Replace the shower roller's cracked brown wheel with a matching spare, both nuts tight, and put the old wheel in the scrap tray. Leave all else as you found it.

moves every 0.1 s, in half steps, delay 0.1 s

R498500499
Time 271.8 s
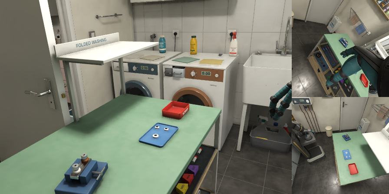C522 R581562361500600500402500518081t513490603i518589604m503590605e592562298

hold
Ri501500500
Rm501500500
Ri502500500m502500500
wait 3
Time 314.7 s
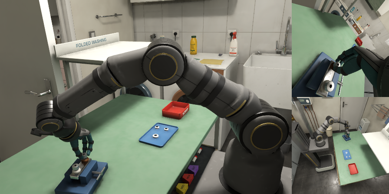C522 R446611406500600500529500596012t513526604i520551605m505551605e511530372

R502498501498348499500t501511497m500496498
R503498499500348500500
R503500499498350499500t500512497m500497499
R503502499498356499500
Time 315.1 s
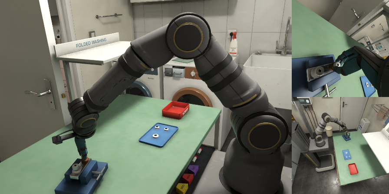C522 R446611406501600500451500587012t514526604i520551605m505550605e524518375

R503502499497370501500
R502502501499382502500t499509498i499492498m500494498e555520640
R500502500497386503500e559552671
R498500499497380503500
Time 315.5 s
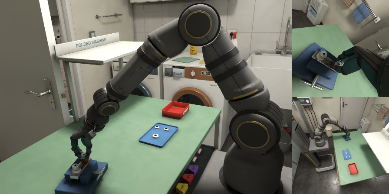C522 R447611405502600501403502525011t513529604i521552606m505553606e534517395

R497494501495372502500
R499490504494362504500t502508497i498496498
R498488506492354504500
R498490506492350504500t503510496i499499499m500493497
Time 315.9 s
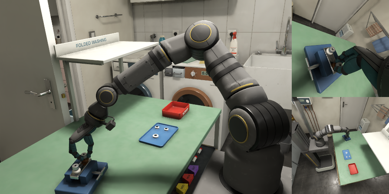C522 R446611405502600502409503458011t512526605i520548604m505552606e540538422

R500492506493350502500
R500496504494358500500
R501498503494374500500t498507498i500498500m500498499
R502498501494406498500t498501500i500499500m500499500
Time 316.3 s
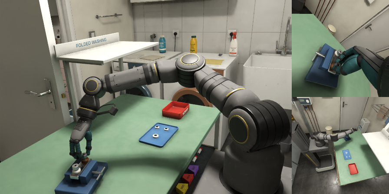C522 R446611406500600502466502406011t517527604i519550605m505551605e528556423

R502498501496442499500t498498500i500499499m500501500
R502496501496478499500t498498500i499500499m500501500
R502496501499512497500t498498500i499501500m500502500
R501498503499552497500t499498500i500502500m500503500
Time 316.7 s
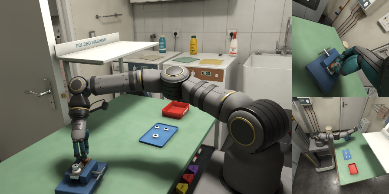C522 R446611406499600500497500400014t517524605i520551605m505552605e521559419

R501500503501588498500t499495500i500507500m500507500e583464546
R502500501500620500500t498495500i501508500
R502498501499638502500t498497500i501506501
R503498499499650502500
